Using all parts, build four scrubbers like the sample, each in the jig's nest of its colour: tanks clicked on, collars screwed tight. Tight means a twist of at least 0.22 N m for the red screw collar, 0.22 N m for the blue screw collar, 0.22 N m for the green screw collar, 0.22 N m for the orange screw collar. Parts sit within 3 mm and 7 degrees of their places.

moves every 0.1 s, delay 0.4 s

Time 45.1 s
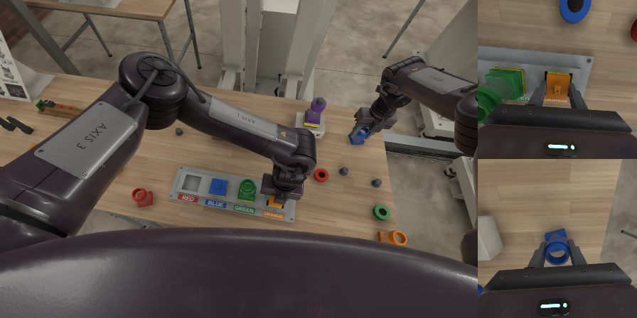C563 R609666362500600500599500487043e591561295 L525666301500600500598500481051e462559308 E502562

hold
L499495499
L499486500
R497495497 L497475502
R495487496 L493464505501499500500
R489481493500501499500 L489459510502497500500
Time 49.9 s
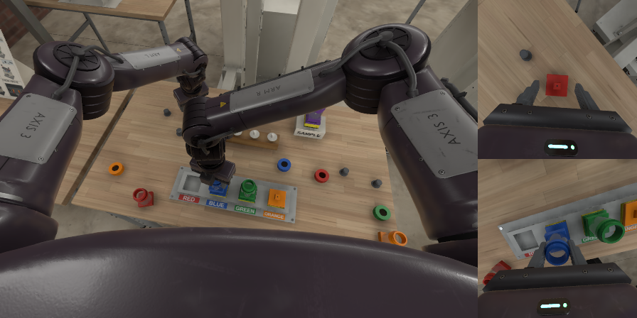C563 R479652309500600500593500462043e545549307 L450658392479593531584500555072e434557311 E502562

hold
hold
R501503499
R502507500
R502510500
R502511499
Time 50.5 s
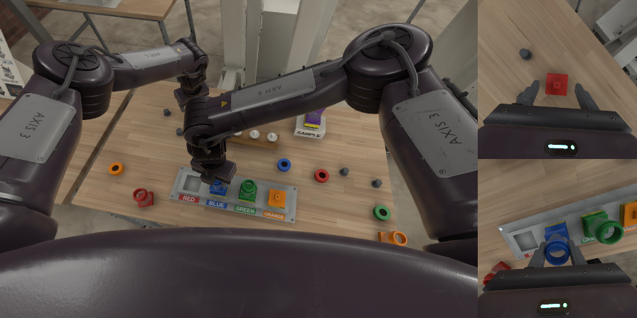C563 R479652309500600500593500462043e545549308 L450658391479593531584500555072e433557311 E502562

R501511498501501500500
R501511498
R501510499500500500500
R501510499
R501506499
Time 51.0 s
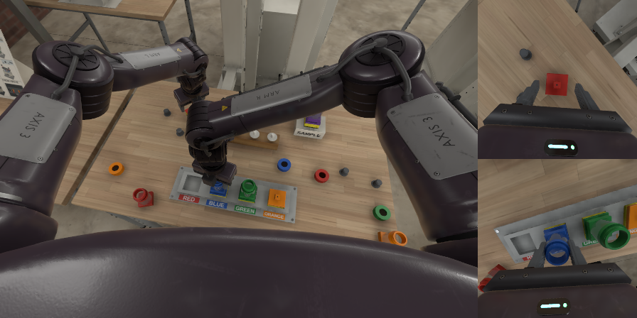C563 R480657310500600500592500462043e544552307 L450658391479593531584500555072e433557311 E502562

R501500499
R501495499
R501491498
R501491497
hold
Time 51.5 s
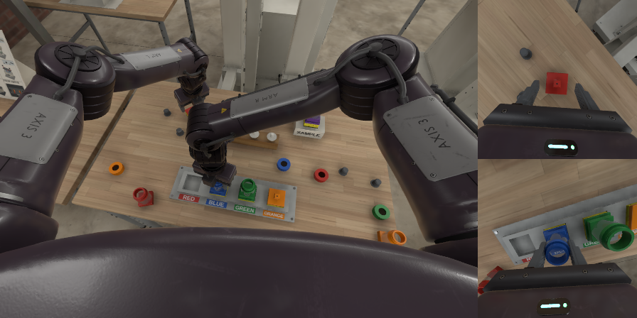C563 R479657311500600500592500461043e544552308 L450658392479593532584500555072e434558312 E502562

hold
hold
hold
R501503499
R501505499
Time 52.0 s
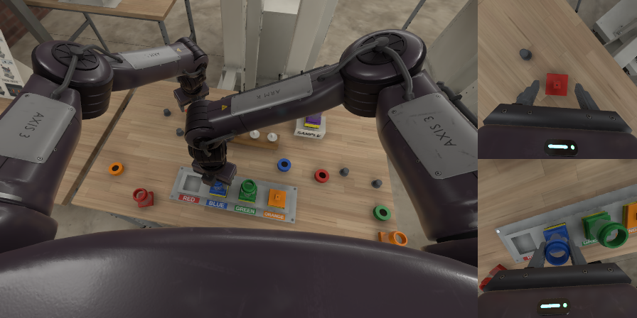C563 R480655310500600500592500461043e545551308 L450657392479593532584500555072e433557311 E502562

R501505498
R501504499500500500519
R501502499
hold
hold
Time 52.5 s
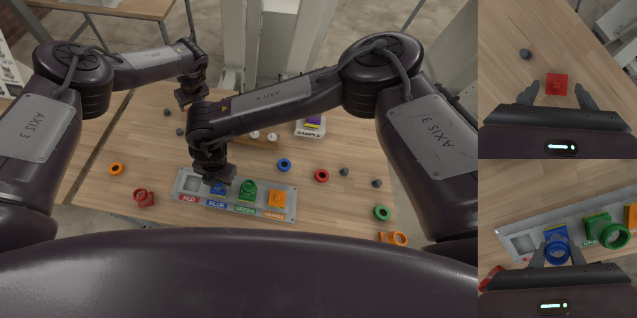C563 R480656310500600500592500462043e544552307 L450658391479593531584500555072e433557311 E502562

hold
hold
R501498498
R501490498
R501481499 L500499498
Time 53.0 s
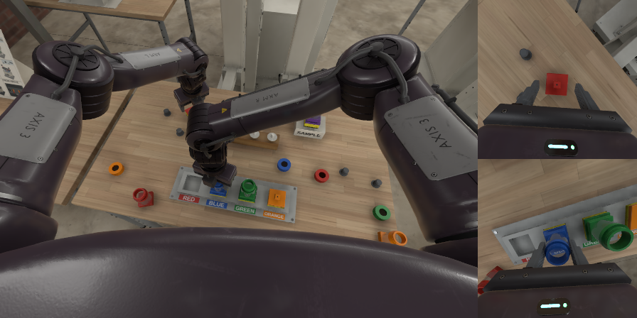C563 R480657310500600500592500462062e544552307 L450658391479593531584500555072e433557311 E502562

R503472499e506481502 L500506498
R508468498 L500514498500499500500
R520473495500499500500 L500519498
R533483493 L500519499
R544494491500498500500 L501515498
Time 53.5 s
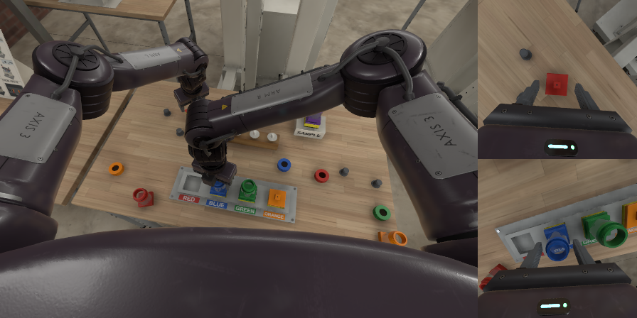C563 R480650310500600500592500462062e546547308 L450658392479593531584500555072e434558311 E502562

R550500491500498500500 L501508498500500500468
R553502489500498500500
R553503489500498500500e549494487
R552503489500498500500e548494483
R552503489500498499500e547496480
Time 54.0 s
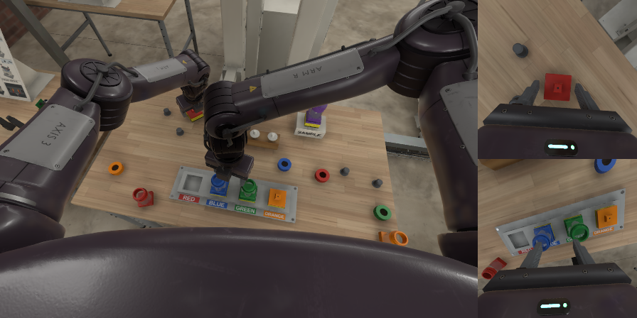C563 R496642307500600500593500464062e565541307 L450667392479593531583500556072e439565310 E502562

R553503490500497499500e546496476
R553504490
R553504490499498500500
R552503489500498500500e549509456
R551503489500498500500e544513452
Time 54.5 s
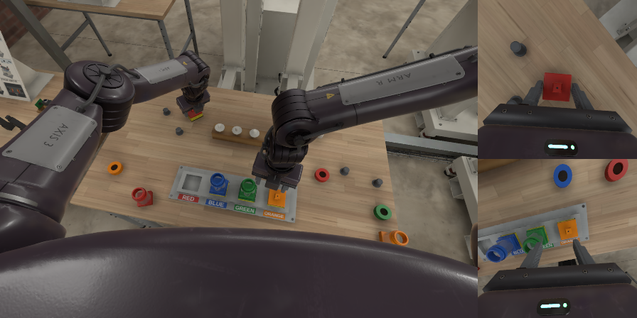C563 R527643301500600501595500468062e591538297 L450667392479593531583500556049e439565310 E502562

R552504490500498499500e540516447
R552504490500498499500
R552504489500498500500e527511441
R552503490500498500500e521511441
R552503490500498499500e513510445
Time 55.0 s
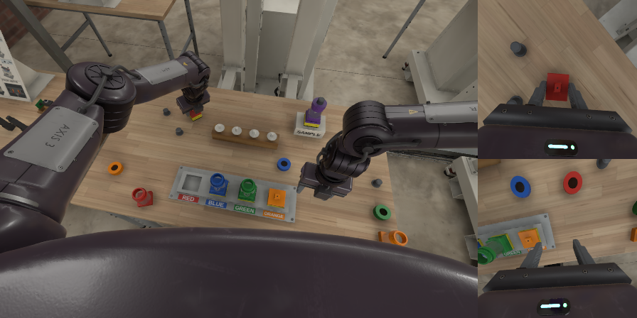C563 R553645297499600500596501472062e617543271 L449667392479593531583500556043e439565310 E502562

R552503490500498499500
R551503490500498499500
R547503490500498500500
R542503491500498500500
R534502493500498499500
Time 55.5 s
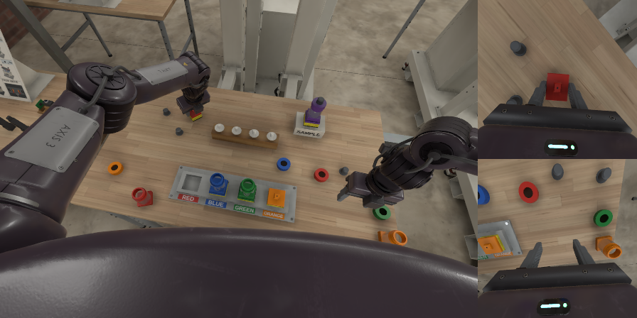C563 R585648292500600500597500475062e627549238 L449667392479593531583500556043e438565311 E502562

R526500495
R517500496500499499500
R510500497
hold
R500499499500500500500
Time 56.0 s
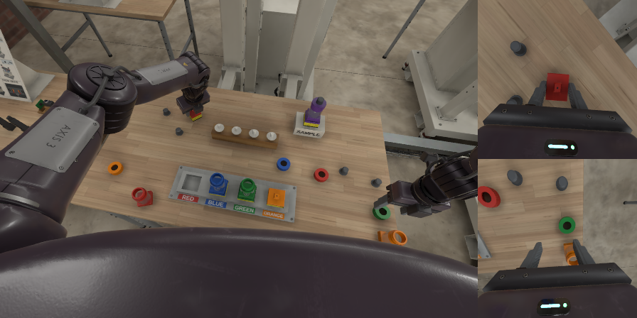C563 R605650288500600500598500479062e626551223 L449667392479593531583500556043e438565311 E502562

hold
hold
hold
hold
R498499499 L498500498
R497499500 L497500498
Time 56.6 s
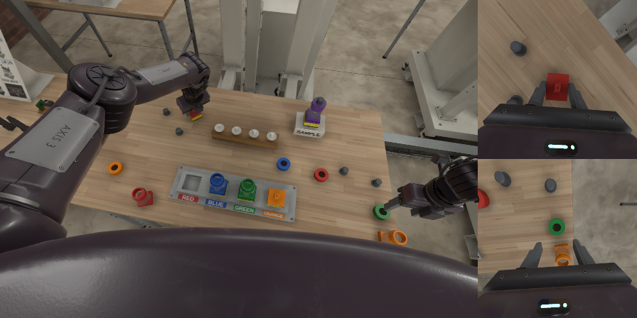C563 R610650287500600500598500479062e626551221 L449667392479593531583500556043e438565311 E502562

L497500497
R498499499
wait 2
L498493496
L499485493500501500500
L500480486500504499500
L501481474500507499500
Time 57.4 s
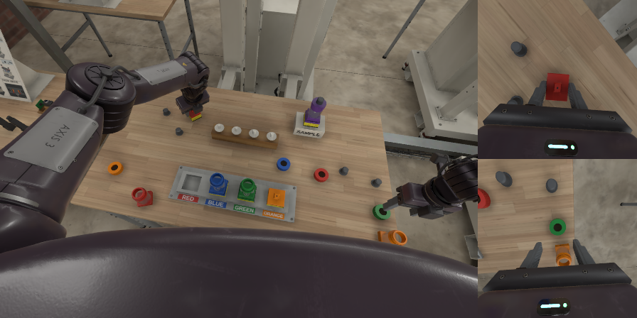C563 R609650287500600500598500479062e626550222 L449667392479593531583500556043e438565311 E502562

L502485463499511499500
L503490454499513499500
L504495450499514500500
L504498450498515500500e471488490
L505500450498515499500e475488490
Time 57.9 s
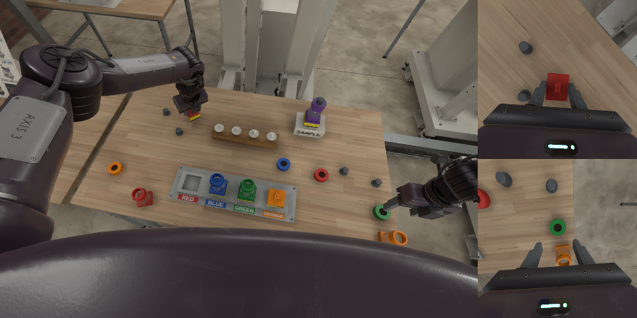C563 R609650287500600500598500479062e626550221 L449659384482593533587500549043e420554310 E502562

Re500501503 L505500449498515499500
L504500449498515500500e476499488
L503500449498514500500e475505486
L504500449498514499500e477505485
L504500450499514500500
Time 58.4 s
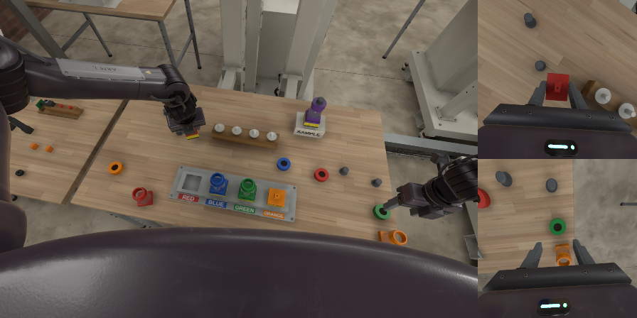C563 R609650288500600500598500479062e626551222 L452658358492594534597500523043e404547304 E502562

L503501454499513500500e483506487
L503500461499512500500e484508487
L503500468499510500500e488507490
L502501475499507500500e494503495
L500501483499504500500
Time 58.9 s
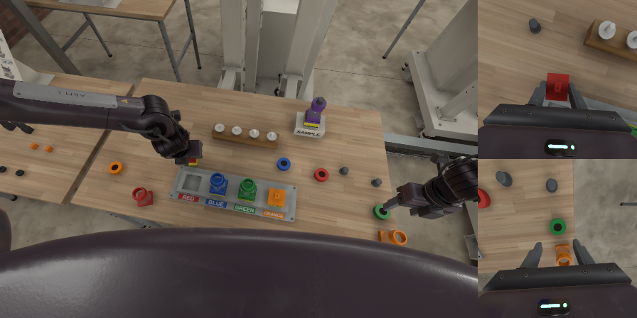C563 R609650288500600500598500479062e626551222 L455657331501595533600500496043e392549296 E502562

L500501490499503500500
L499501494
L499500497
hold
hold
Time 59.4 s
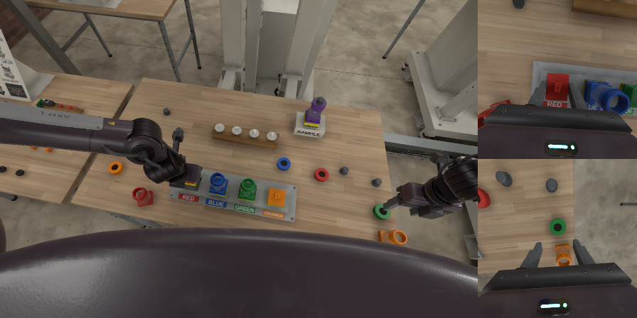C563 R609650288500600500598500479062e626551222 L457658317506595530598500482043e388551293 E502562

hold
hold
L499500501
hold
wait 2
L498503497501500500500
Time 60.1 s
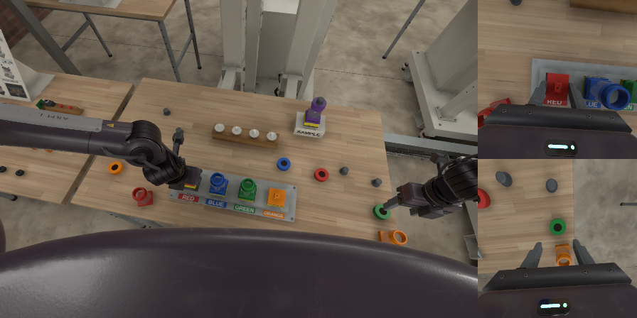C563 R609650288500600500598500479062e626551222 L457658316506595530598500481043e388551293 E502562

L497507496e496509496
L497508496e495511495
L498507498e496510496
L499504500e498505499
L500501500
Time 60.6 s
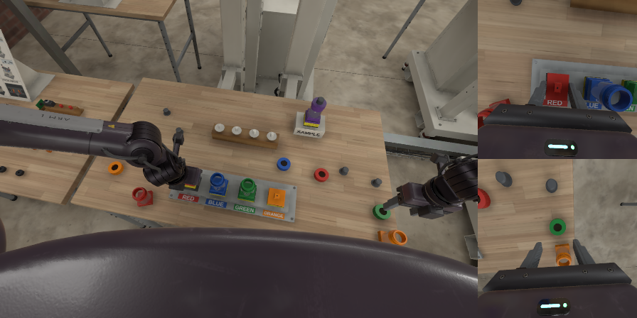C563 R609650288500600500598500479062e626551222 L456660316506595530598500481043e387553292 E502562

L500501501502500499500
L499502500503500499500
L499505498504500499500
L499506498505500499500e496510493
L498506498504500499500e493509492
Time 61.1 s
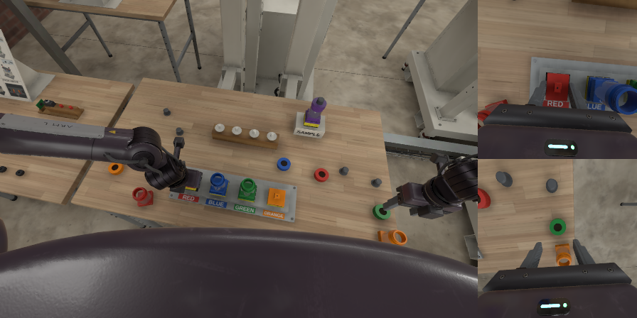C563 R609650288500600500598500479062e626551222 L456662316506595532598500481043e386556291 E502562

L498504498e497507494
L499502499e500505497
hold
hold
hold
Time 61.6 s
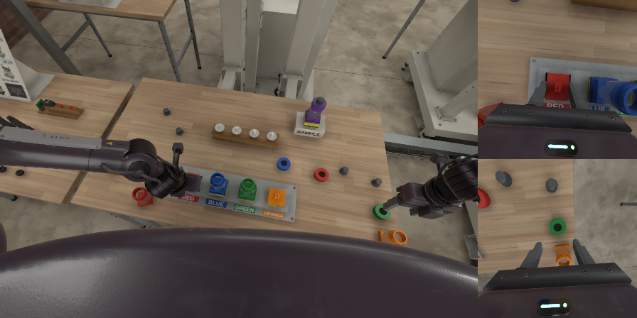C563 R609650288500600500598500479062e626551222 L456665316507593537598500481043e384559288 E502562

L499500499500500500529
hold
hold
hold
hold
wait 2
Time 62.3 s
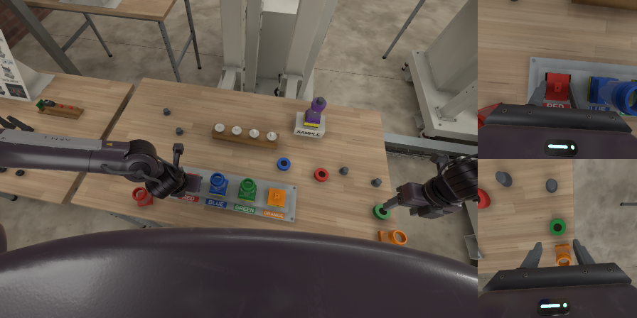C563 R609650288500600500598500479062e626551222 L456665316507593537598500481048e384560287 E502562

hold
L499496499
L498488498
L495481495498498500500
L489478489496496500500
L481481482493494501500
L473486475490492502500
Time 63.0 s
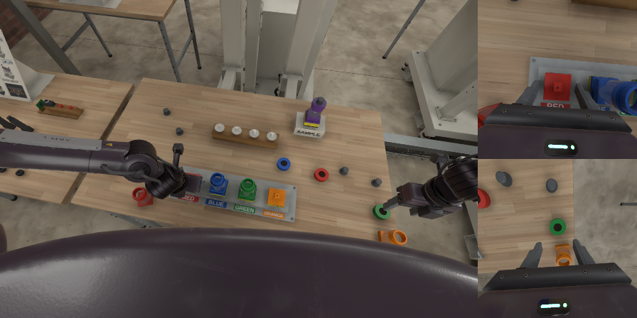C563 R609650288500600500598500479062e626551222 L456663315507593537598500481072e383559287 E502562

L468490470488490501490
L466492468487489501500
L467493468487489500500
L471493471488490500500
L476495475490491500500
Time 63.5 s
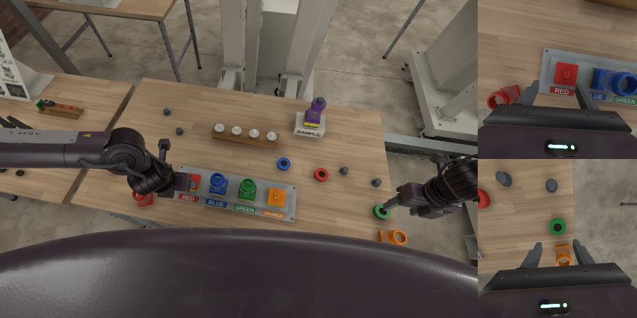C563 R609650288500600500598500479062e626551222 L447654307502597526600500492072e376553278 E502562

L481496481492493500500
L486497487495496500500
L491497491497497500500
L495498494498498500500
hold
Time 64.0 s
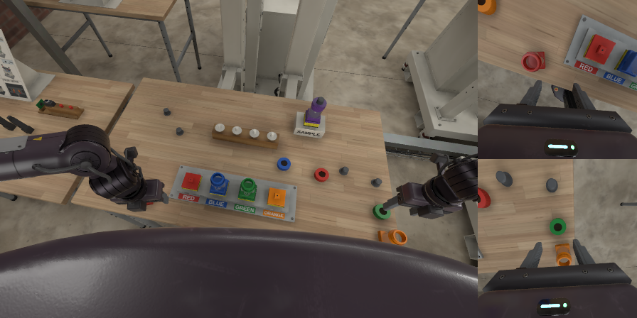C562 R609650288500600500598500479062e626551223 L432651292500600505599500511062e369551263 E502562

hold
hold
B500504496
B502515485
B504530471
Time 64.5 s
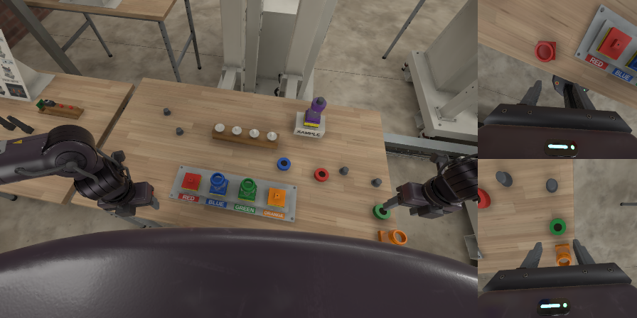C563 R609650288500600500598500479062e626551223 L428650289500600501599500514062e368550259 E502562

B505540460
B505543458
B505537464
B503524476
B501509491
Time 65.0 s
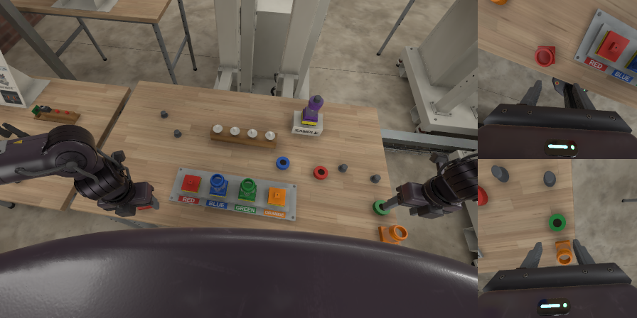C562 R608650288500600500598500479062e624551223 L427649289499600501599501514062e365550259 E502562

hold
hold
L501499498500500500500
hold
hold
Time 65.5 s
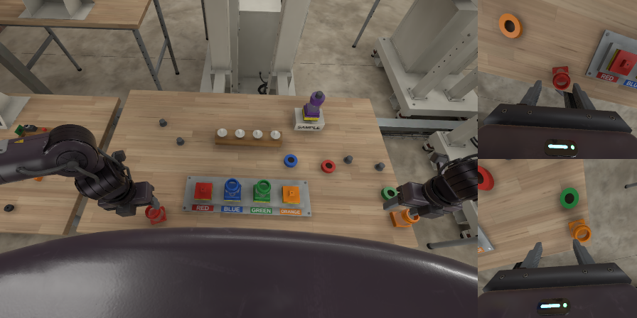C563 R611649288501600500598499479062e629551222 L430650289500600500599500514062e371550260 E502562

hold
hold
hold
hold
R507500497 L501501498
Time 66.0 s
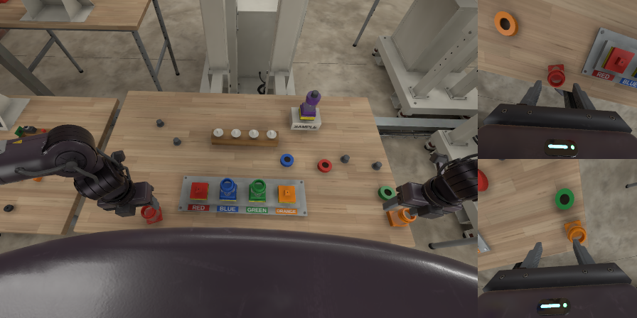C563 R609650288500600500598500479062e627551223 L429650289500600500599500515062e368550259 E502562

R514501496 L500504497
R521502495
R525502494
R521502494 L500500500
R513501496
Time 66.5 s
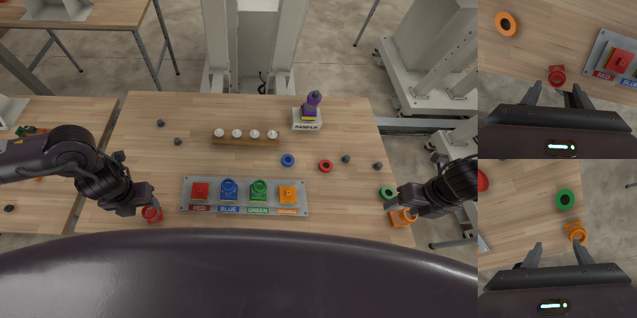C563 R611650288500600500598500479062e626551221 L428650289500600500599500514062e367551260 E502562

R506500498
hold
hold
hold
R500505499 L498506499500501500500
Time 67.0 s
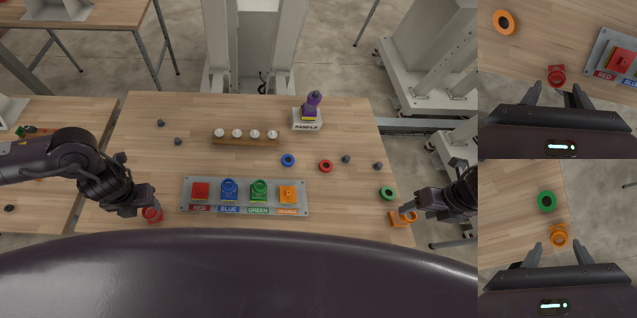C562 R621651286500600500598500479062e625551219 L429651289500600500599500514062e368551260 E502562

R501511499 L498513500
R501518500 L499520500
R501522501 L499523499
R500523500 L499523499
R500520498501500500500 L500520499
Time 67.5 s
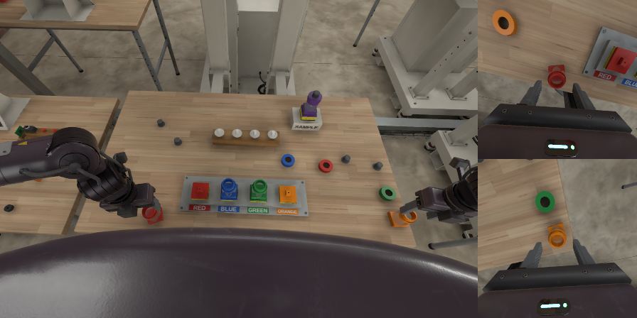C562 R622653286500600500598500479062e626551220 L428653289500600500599500514062e368551261 E502562

R499513498 L499514499
R499507498 L499507498
R499502499
hold
hold
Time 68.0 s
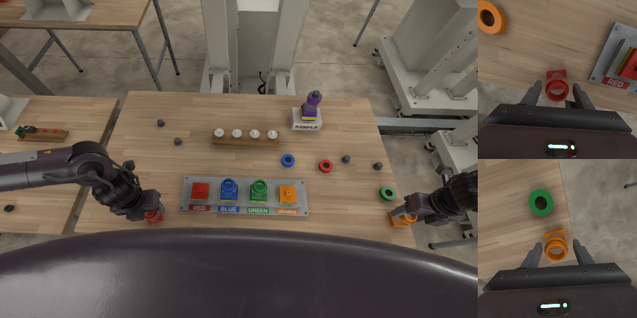C563 R623665285500600500598500479062e627550226 L428665289500600500599500513062e370555265 E502562

R499499499500500500467 L499500500500500500467
hold
hold
R500499499
hold
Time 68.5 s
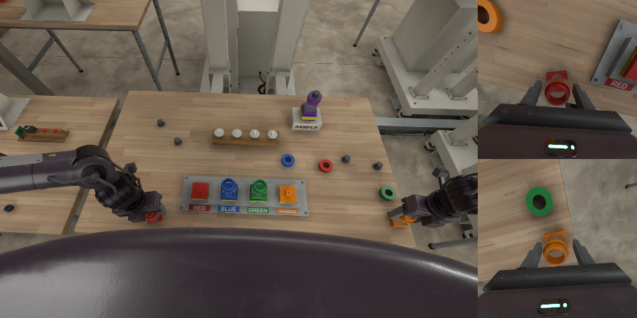C563 R622666286500600500598500479062e627550227 L428666289500600500599500513062e370555265 E502562

hold
hold
hold
hold
hold
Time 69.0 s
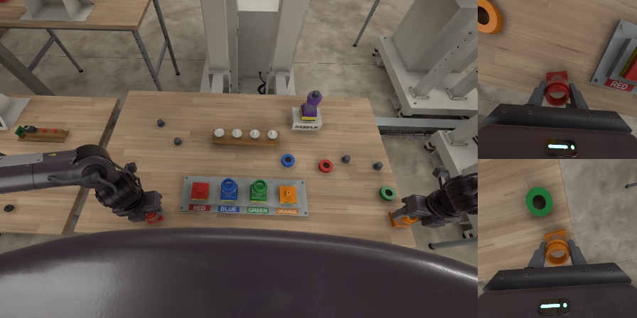C563 R623666286500600500598500479043e627550227 L428666289500600500599500513043e370555265 E502562

R497492500 L502493500500501500500
R493485500 L505486501500502500500
R484482502 L513482506500504500500
R474483504 L521480511500507500500
R463487508 L530480515500509500500e518496537
R454491510500501500500 L536482519500510500500e525496544
R451493511 L538485520500512500500e530497544
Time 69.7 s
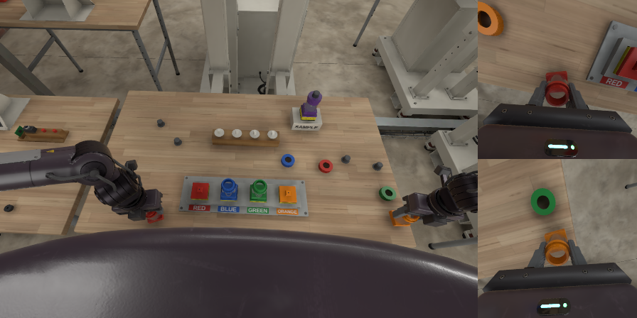C562 R618660287500600501598500479043e627550225 L433660291500600500600500509042e371554268 E502562

R451494510 L538488519500512500500
R449494508 L535491517500510500500
R449494508 L530494514500509499500
R450493509 L524497511500507499500
R449493509500501500500 L519500509501506500500
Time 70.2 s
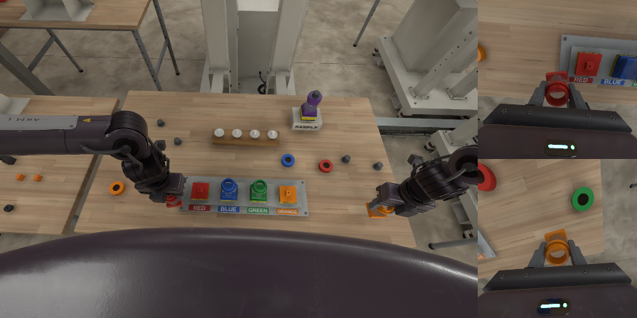C563 R595656292500600500598500478043e627549235 L450652300500600500599500490042e384553288 E502562

R449493509 L512501506501504500500
R450494509 L506500503500502499500
R450494509 L502499501500501499500
R450494509
R454496508
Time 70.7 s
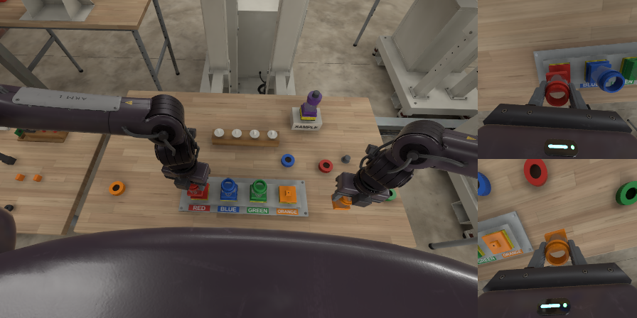C563 R568653297500600500597500478043e622549260 L463651306500600500597501478042e396553299 E502562

R461497507
R468498506500501501500
R476500504
R484501502e484500514
R490500501
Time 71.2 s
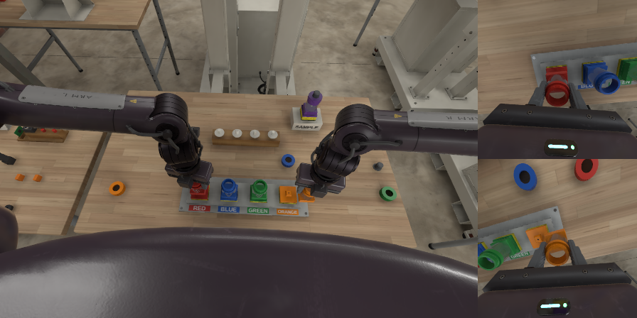C563 R543651302500600500597500478043e608552284 L464651307500600500597500477042e397553299 E502562

hold
hold
hold
hold
hold
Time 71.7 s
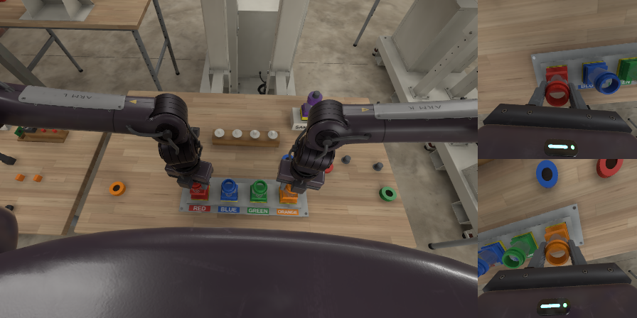C563 R535651304500600500597500477043e601553290 L464651307500600500597500477042e397553299 E502562

R501500499 L501499499
hold
hold
hold
R501503499 L500504498
R502508499500501499500 L501509498500501501500
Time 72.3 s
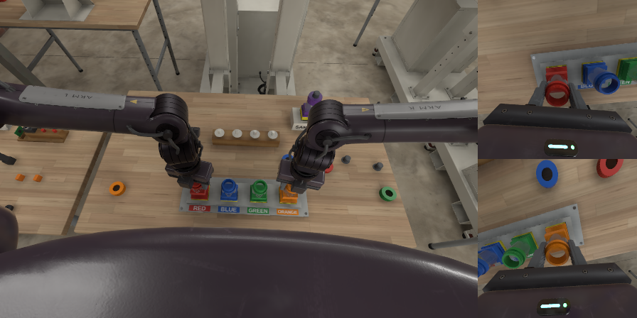C563 R535651304500600500597500477043e601553290 L465651307500600500597500477042e397553299 E502562

R501510499 L501511498
R500511499 L500511499
R500511498 L500511499
R500510498 L500511498
R500510498 L500510498
R500510499 L500510498500500499500
